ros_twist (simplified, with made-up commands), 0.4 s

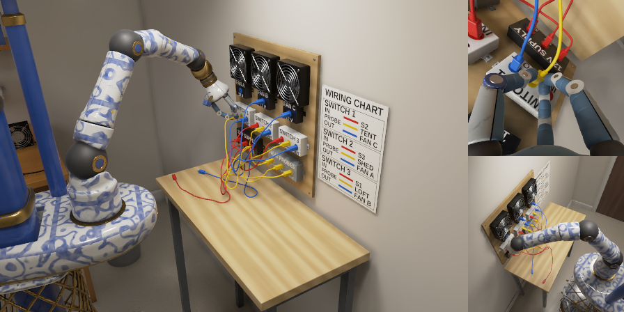R 567 308 214, 47 -11 -87, -29 92 -27, 5, tips 0 -21 145, 2 1 146, -8 1 148. Base. Camera 179 -1123 771, 23 87 -44, 96 -28 -4

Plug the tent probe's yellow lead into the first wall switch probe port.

twist: {linear: {x: 0.027, y: 0.003, z: -0.002}, angular: {x: 0.00, y: 0.01, z: 0.00}}
gripper: {position: 0.041}
thumb: {thumb_x: 0.000, thumb_y: 0.022, thumb_z: -0.017}
index: {index_x: -0.021, index_y: -0.010, index_z: -0.037}
middle: {middle_x: 0.021, middle_y: -0.012, middle_z: -0.037}
cmd_vel: {linear: {x: -0.001, y: 0.000}, angular: {z: 0.000}}
